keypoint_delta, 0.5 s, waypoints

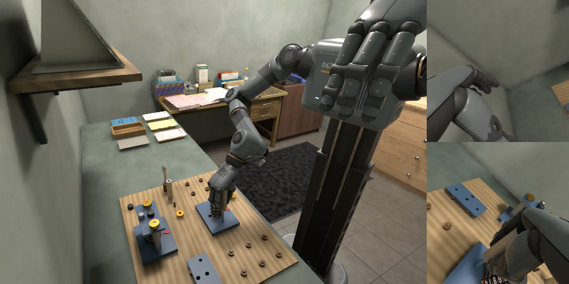R 39 559 588, 1 100 -4, -79 -2 -62, 12, tips 16 30 123, 25 61 125, 6 55 123, -14 42 56. L 191 88 297, 0 100 0, 76 0 65, 96, tips 17 13 122, 29 -106 123, 6 -107 125, -18 -107 121. Base. Camera 674, 1 48 88, 100 -1 0

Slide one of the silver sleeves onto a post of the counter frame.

R501498499511501508489500491t500491500i501509499m500513500r500500503 L501500499 B500500500
